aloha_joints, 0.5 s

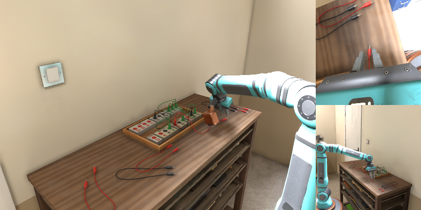R joints 14 -4 111 -31 62 -103, 612 -241 56, 11 -50 -86, -98 -21 0, 23. Base. Camera -187 695 632, 77 -48 -41, -54 -84 -1
[0.240, -0.071, 1.937, -0.546, 1.087, -1.804, 0.21, 0.000, 0.000, 0.000]

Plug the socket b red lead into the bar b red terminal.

[0.240, -0.055, 1.971, -0.552, 1.055, -1.773, 0.30, 0.000, 0.000, 0.000]
